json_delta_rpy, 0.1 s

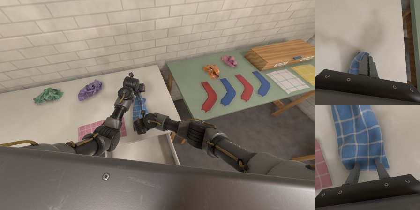R 429 138 816, 36 10 -93, 28 -96 0, 44. L 658 196 922, 47 -1 -88, 14 -99 9, 2. Base. Head 6 57. Camera 119 7 1597, 54 5 -84, 10 -99 0

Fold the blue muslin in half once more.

{"right": {"position": {"x": 0.2, "y": -0.6, "z": -0.1}, "rotation": {"roll": 0.0, "pitch": -0.2, "yaw": 0.0}, "grip": 0.34}, "left": {"grip": 0.05}}
